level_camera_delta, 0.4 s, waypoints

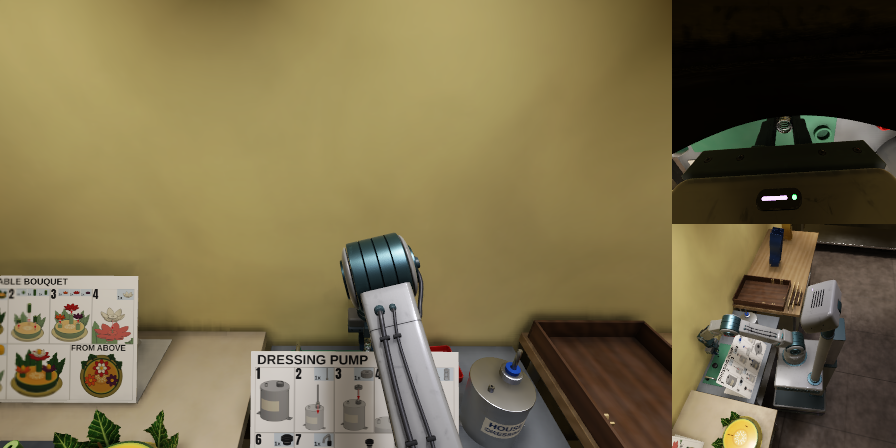R 88 739 639, 1 100 0, 100 -1 0, 20. Base. Camera 813, 0 48 88, 100 0 0

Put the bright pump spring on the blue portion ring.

R603410452500500500494 B500500500
